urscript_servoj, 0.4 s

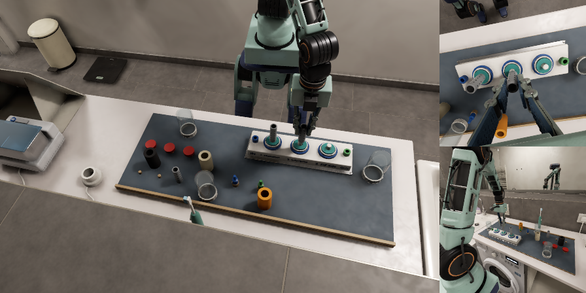R joints 9 22 32 106 -14 55 27, 468 131 154, 0 0 -100, -3 100 0, 20. Torso joints 418. Base. Camera 1085 81 914, -55 -19 -81, -20 97 -9
servoj([0.1627, 0.3905, 0.5573, 1.8563, -0.2524, 0.9609, 0.4766])
rq_move(217)
set_torso([0.418])
set_base([0.000, 0.000, 0.0000])

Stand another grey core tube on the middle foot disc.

servoj([0.1627, 0.3945, 0.5532, 1.8704, -0.2563, 0.9436, 0.4776])
rq_move(228)
